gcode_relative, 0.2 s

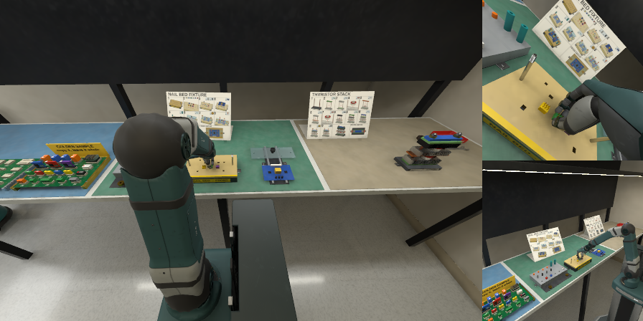R 79 -498 71, 0 0 -100, 1 -100 0, 9, tips 15 35 124, 21 58 125, 4 59 125. Base. Head -92 43. Camera -62 90 648, -2 -73 -68, -100 3 0

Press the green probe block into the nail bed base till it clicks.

G91 G1 X0.0 Y0.0 Z-0.7 A0.0 B0.0 C0.0 S0.0
